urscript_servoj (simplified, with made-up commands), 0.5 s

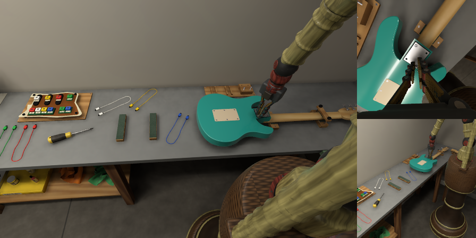R joints 13 20 42 96 0 21 -141, 508 -106 101, 0 0 -100, -78 -63 0, 7. Torso joints 392. Base. Camera -89 362 832, 62 -7 -78, -7 -100 3
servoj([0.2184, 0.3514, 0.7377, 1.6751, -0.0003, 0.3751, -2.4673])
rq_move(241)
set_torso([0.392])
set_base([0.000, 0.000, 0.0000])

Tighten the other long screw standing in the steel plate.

servoj([0.2244, 0.3414, 0.7433, 1.6879, 0.0095, 0.3685, -1.2947])
rq_move(254)
set_base([0.000, 0.000, -0.0001])
